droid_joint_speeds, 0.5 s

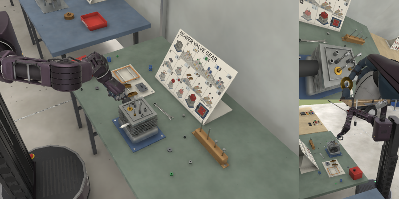R joints 107 43 -127 119 57 -76 115, 476 -186 192, -9 1 -100, 85 -53 -8, 10, tips 14 23 91, 15 54 91, 5 37 56, -9 35 50, -18 34 45. Torso joints 734. Base. Camera 361 -1092 1080, 20 68 -70, 96 -27 1

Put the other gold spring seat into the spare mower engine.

[-0.04, -0.08, -0.09, -0.59, 0.28, 0.11, -0.03, 0.92, 0.000, 0.000, 0.000, 0.000, 0.000, 0.000, 0.000, 0.000, 0.000, 0.000, 0.000, 0.000, 0.000, 0.000, 0.000, 0.000, 0.000, 0.000, 0.000]
